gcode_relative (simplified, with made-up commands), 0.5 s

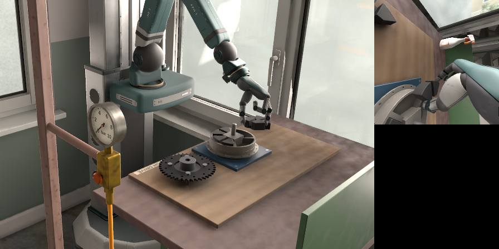R 567 -15 113, 31 -43 -85, 82 57 0, 36, tips 15 11 125, 15 80 125, 6 44 65. Base. Camera 1346 -1220 705, -61 69 -40, 74 68 4

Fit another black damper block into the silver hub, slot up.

G91 G1 X-15.7 Y-19.3 Z-5.0 A-0.2 B0.2 C-2.2 S21.4
